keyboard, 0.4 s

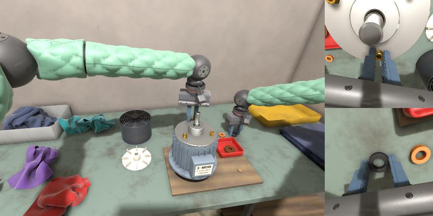R 389 553 676, 0 100 0, -99 0 -13, 35. L 117 360 529, 0 100 1, -98 0 18, 12. Camera 568, 0 50 86, 100 0 0

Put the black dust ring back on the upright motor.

R> x34 L> e48 x12
